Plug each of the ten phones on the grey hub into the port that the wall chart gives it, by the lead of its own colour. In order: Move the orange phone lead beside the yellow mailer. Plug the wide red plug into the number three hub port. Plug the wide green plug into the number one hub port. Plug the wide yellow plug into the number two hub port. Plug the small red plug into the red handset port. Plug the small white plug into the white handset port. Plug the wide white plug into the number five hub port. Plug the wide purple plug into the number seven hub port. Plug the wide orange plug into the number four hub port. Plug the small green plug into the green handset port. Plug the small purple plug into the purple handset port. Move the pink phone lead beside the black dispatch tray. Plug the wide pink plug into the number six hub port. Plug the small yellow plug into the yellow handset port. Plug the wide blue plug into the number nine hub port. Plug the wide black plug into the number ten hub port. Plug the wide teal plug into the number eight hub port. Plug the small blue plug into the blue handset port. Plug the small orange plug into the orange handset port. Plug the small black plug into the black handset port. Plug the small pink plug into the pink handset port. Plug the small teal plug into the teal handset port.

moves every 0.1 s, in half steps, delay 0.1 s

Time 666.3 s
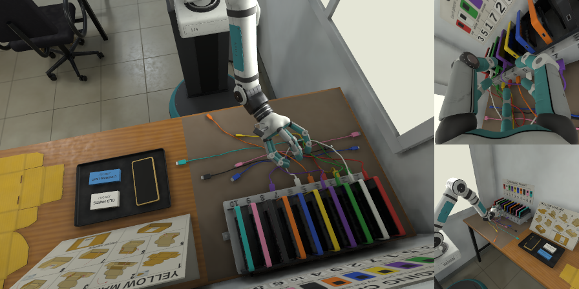C567 R553657309552528419507593537062t500461646i537488646m523531647r477532647l463488647e501551414

R432480525555530522500
R429492520556530517500
R427500514557530515500
R428508508556530511500
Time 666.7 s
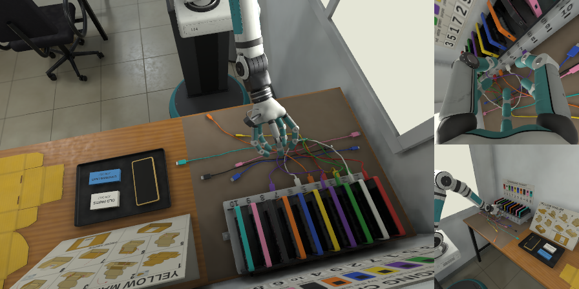C567 R539655314529565430507572569062t500461646i537488646m523531647r477532647l463488647e495542427

R433514502557530506500
R436530493565530503500
R438544482570530501500
R451552477570528499500
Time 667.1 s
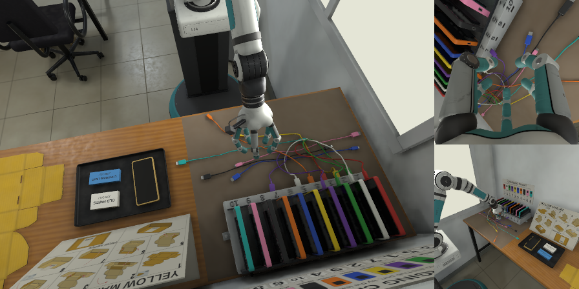C567 R524661315513591462523535591062t500461646i537488646m523531647r477532647l463488647e494547417

R466552478563522497500
R480556484543514498500
R485558491520506499500
R494548499
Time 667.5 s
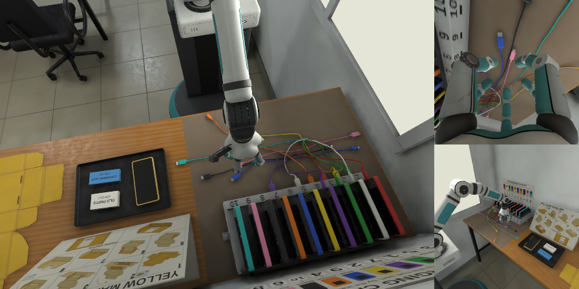C567 R518674311512599498536498593062t500461646i537488646m523531647r477532647l463488647e493563400

R496534501502500500500
R499516502
R498504500
R498498500
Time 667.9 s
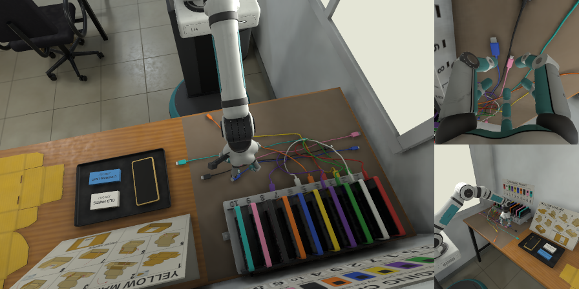C567 R518680311512599500536496593062t500461646i537488646m523531647r477532647l463488647e494566398

hold
hold
R513506495498504490500
R528514487498510482500
R533518484497512480500
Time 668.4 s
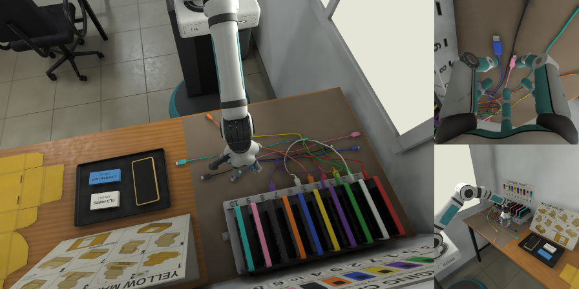C567 R521682310518598498539494592062t500461646i537488646m523531647r477532647l463488647e494567397

R531516484497510480500
R518514491497506486500
R504516499499502494500
R499514502
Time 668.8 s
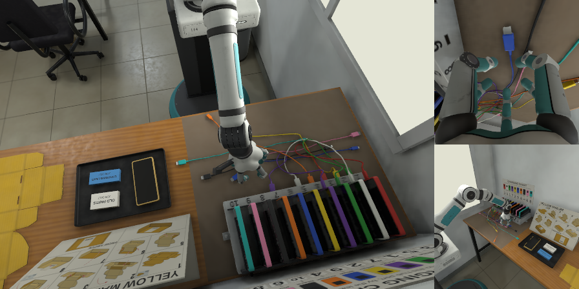C567 R526685307527596495543492590062t500461646i537488646m523531647r477532647l463488647e493570395

R499510502
hold
R499500502
hold
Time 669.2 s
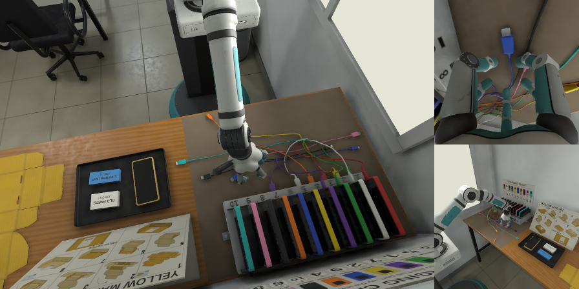C567 R526687307527596496543492590062t500461646i537488646m523531647r477532647l463488647e493571394

hold
R496498509
R496498516
R495498520
R495498520
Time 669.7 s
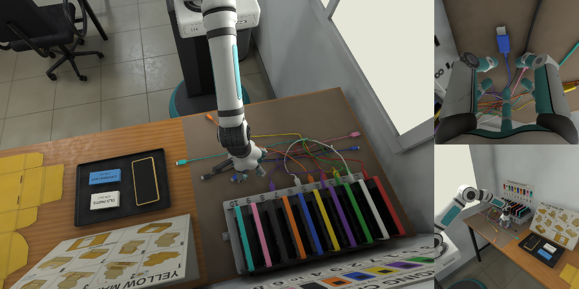C567 R525687310527596496543492590062t500461646i536488646m523531647r477532647l463488647e493569396

R495498520
R497498519
R497496519i501500500
R497496519
